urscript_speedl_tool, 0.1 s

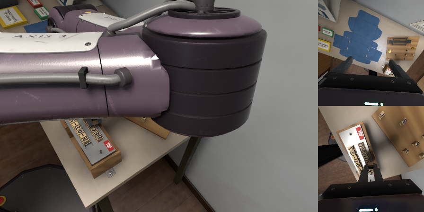R -136 514 335, 0 100 1, 91 0 41, 15. L -225 239 747, 0 100 0, 82 0 -57, 110. Base. Camera 635, 7 79 61, 100 -8 0

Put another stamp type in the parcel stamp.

speedl(in_tool([-0.127, -0.102, 0.001, -0.01, 0.04, -0.65]), a=5) # right
rq_move(255) # right
speedl(in_tool([0.000, 0.000, 0.000, 0.00, 0.00, 0.00]), a=5) # left
rq_move(0) # left
set_base([0.000, 0.000, 0.00])
